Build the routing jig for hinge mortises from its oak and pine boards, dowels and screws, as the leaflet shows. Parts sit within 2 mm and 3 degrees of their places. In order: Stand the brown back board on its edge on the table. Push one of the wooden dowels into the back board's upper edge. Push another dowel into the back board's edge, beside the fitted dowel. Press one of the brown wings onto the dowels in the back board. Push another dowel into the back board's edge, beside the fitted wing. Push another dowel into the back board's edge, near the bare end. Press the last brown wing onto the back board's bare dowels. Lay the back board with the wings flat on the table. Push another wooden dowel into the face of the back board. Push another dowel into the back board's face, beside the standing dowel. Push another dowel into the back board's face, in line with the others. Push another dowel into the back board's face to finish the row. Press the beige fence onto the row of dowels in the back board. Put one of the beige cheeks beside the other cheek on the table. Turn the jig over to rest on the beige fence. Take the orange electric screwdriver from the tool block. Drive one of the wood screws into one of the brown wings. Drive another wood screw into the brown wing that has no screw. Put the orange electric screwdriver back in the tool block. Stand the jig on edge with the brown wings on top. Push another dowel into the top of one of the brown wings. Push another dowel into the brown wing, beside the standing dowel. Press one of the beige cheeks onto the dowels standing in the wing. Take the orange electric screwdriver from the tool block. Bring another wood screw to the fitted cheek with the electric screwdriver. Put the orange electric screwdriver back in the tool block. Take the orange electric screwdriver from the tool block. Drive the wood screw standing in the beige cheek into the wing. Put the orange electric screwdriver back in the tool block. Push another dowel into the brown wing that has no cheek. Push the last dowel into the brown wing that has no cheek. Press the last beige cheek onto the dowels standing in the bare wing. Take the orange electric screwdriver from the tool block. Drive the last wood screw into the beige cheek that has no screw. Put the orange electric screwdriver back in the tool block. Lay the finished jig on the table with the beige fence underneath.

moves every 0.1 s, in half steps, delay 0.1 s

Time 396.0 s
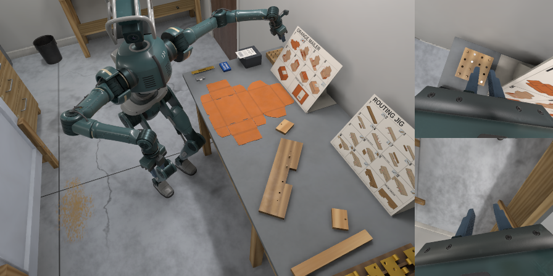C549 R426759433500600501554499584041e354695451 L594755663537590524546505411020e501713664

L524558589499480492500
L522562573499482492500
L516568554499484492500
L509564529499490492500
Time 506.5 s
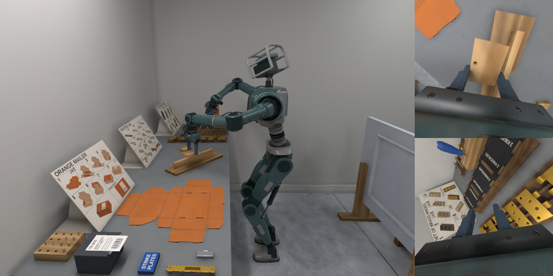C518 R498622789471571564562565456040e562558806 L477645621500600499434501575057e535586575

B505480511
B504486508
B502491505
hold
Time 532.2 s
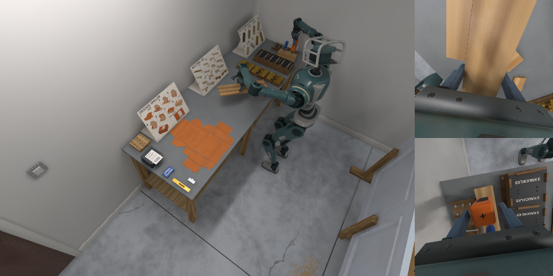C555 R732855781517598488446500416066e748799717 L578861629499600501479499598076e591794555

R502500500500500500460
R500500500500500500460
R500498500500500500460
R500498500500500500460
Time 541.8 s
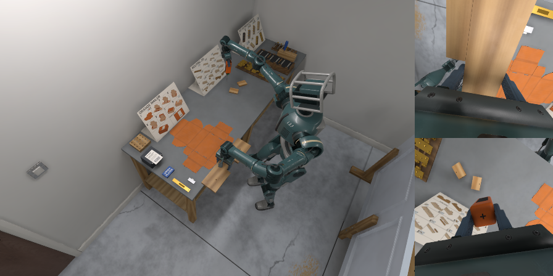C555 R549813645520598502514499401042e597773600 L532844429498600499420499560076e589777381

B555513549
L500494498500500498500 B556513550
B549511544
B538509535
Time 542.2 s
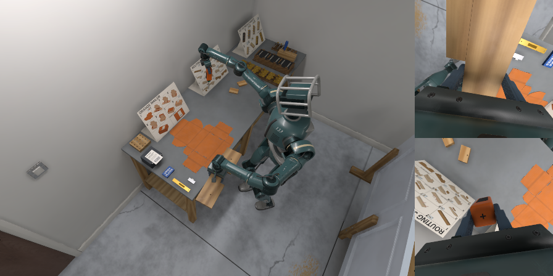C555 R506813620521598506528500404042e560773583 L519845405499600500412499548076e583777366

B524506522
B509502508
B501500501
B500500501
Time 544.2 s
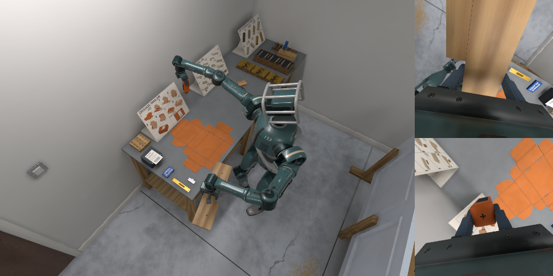C555 R465813589519598508541500409042e524773560 L509844377499600499406500535076e578777348

B510503509
B510502509
B510501509
B509501508
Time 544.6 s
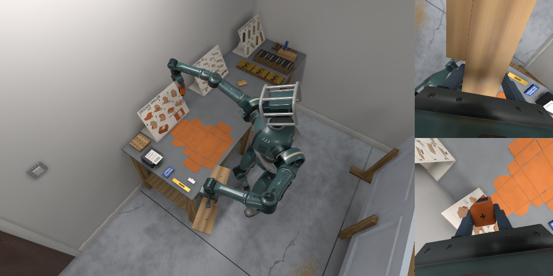C555 R458812582519598509544500410042e518773555 L508845372499600499405500533076e578777345

B508502508
B508502507
B508502506
B506501505
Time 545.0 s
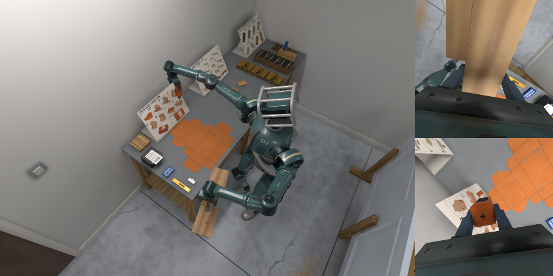C555 R452813576519598509546500411042e513773551 L507844368499600499405500530076e577777342

B505501505
B504501504
B504501503
B503500502
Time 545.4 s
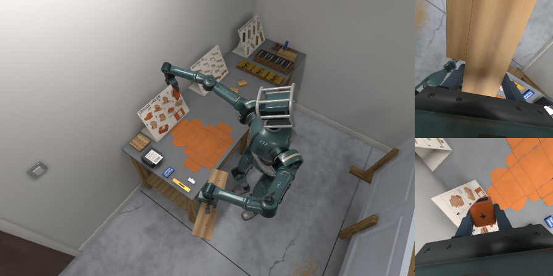C555 R449813573519598510547500412042e510773548 L507844365499600499404500529076e577777340

hold
hold
hold
B500500501
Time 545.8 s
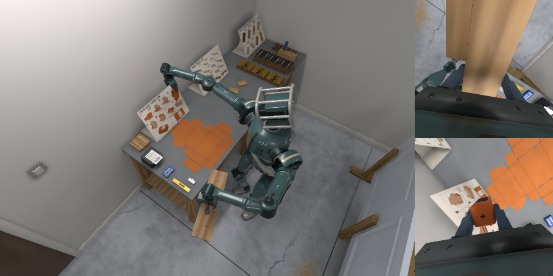C555 R448813572519598510548500412042e509773547 L506844364499600499404500529076e577777340

B501501502
hold
B502500501
B503500502
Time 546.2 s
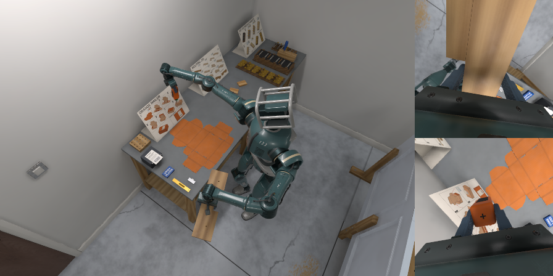C555 R447813571519598510548500412042e508773547 L506844364499600499404500528076e577777339

B503500502
B503501503
B503501503
B503501503
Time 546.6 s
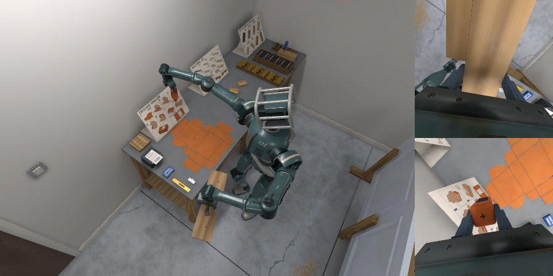C555 R445813570519598510548500413042e507773545 L506845362499600499404500528076e577777338

B503501503
B504501504
B505500504
B505500504
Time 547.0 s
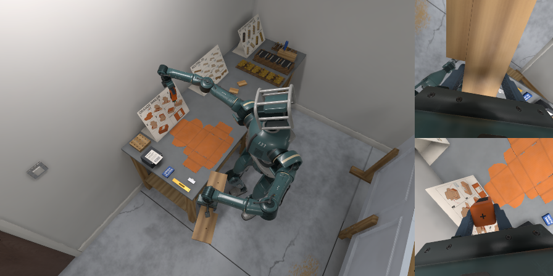C555 R444813567519598510549500413042e505773543 L506844361499600499404500527076e577777337

B505501504
B504501504
B505501504
B505501505
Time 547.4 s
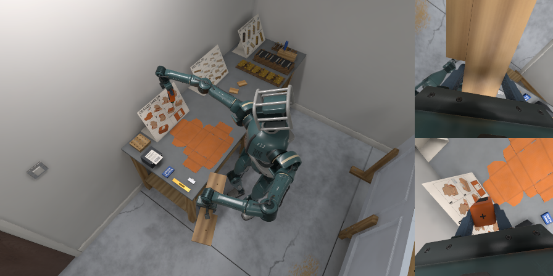C555 R440813564518598510550500414042e502773541 L505844358499600499403500526076e576777336

B506501505
B505501505
B505501505
B505501505
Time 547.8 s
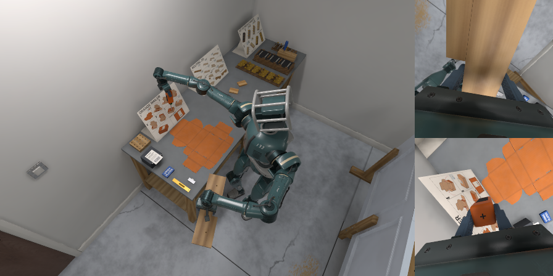C555 R437813560518598511552500414042e499773538 L505845355499600499403500524076e576777334

B506501505
B506501505
B506501505
B505501505
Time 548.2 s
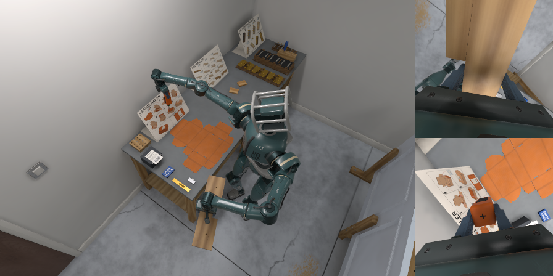C555 R433813556518598511553500415042e496773535 L504844352499600499403500523076e576777332

B505501504
B505501504
B505501505
B505501505
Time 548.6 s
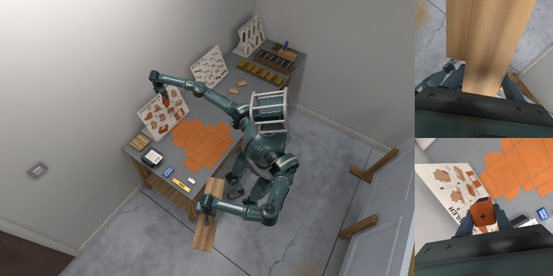C555 R431813553518598511554500416042e493773533 L504844350499600499402500522076e576777331

B505501504
B505501504
B504501504
B504501504
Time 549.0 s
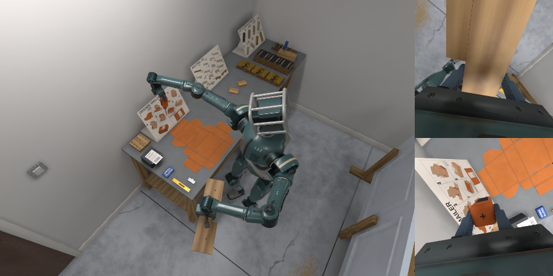C555 R428813550518598511555500416042e490773530 L504844347499600499402500520076e576777329

B504501503
B504501503
B503501503
B503500503
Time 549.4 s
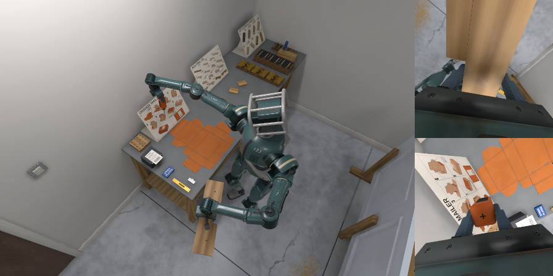C555 R425813546518598512556500417042e488773528 L504844345499600499402500519076e576777328

B503500502
B502500502
B502501502
hold
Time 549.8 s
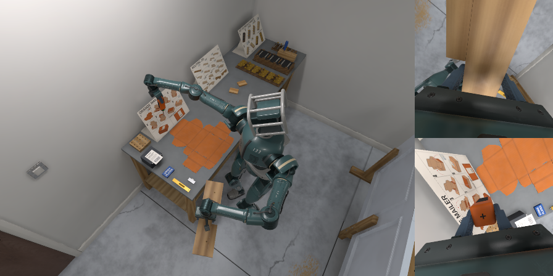C555 R424813545518598512556500417042e487773526 L503844344499600499402500519076e576777327

hold
B501500501
hold
B504500503
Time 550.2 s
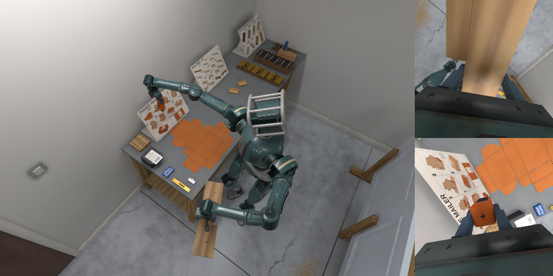C555 R423813544518598512557500418042e486773525 L504844343499600499402500518076e576777326

B513503512
B528506525
B543510538
B553512547
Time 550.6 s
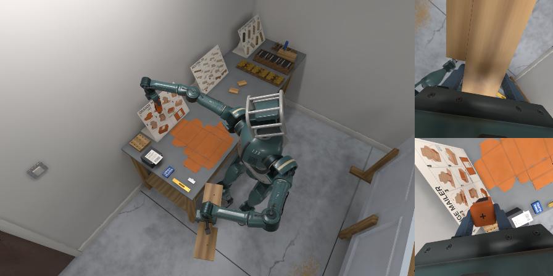C555 R416813535517598512559499420042e480773518 L504844337499600499401499515076e576777322

B556513550
B553512548
B547511542
B535508532
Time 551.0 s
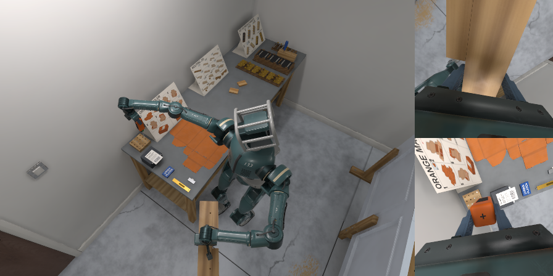C555 R389813491515598515570500429042e455773485 L503845308500600499400500501076e578777305

B520504518
hold
hold
hold
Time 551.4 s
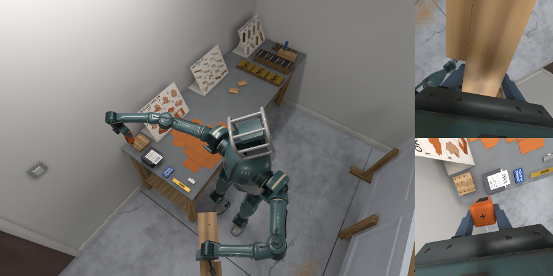C555 R379813471514598516575500434042e445773469 L505845295500600500400500494076e579777297

hold
hold
hold
hold
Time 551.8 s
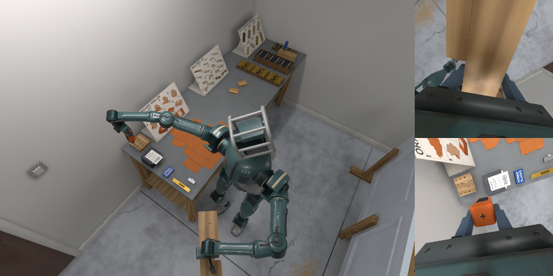C555 R380813472514598516574500433042e445773470 L505845296500600499400500495076e579777297

hold
R498502510498488500500
R495508521496476501500
R493514537496464501500
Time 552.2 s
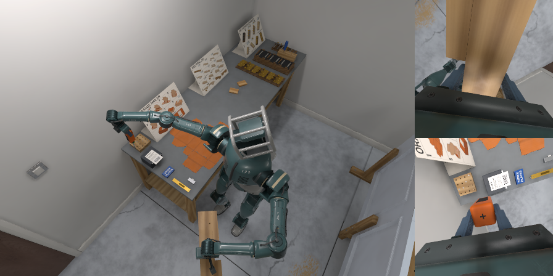C555 R379813473514598516577499436042e445773470 L505845296500600499400500495076e579777297

R491516545493454502500
R490518549494446501500
R488520551494444501500
R488520551495444503500
